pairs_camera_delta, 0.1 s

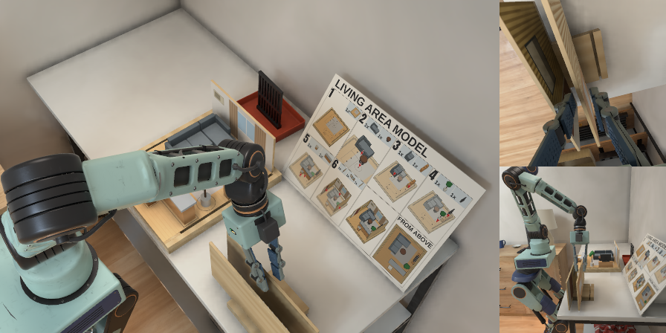R 38 212 1085, 20 79 58, 79 -48 39, 27. Base. Camera 1143, 1 -61 -79

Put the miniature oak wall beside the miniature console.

position x=+1 y=+11 z=+11 rotation rx=+0.1 ry=+0.1 rz=-0.2 | base forward=+0 left=+0 turn_left=+0.0
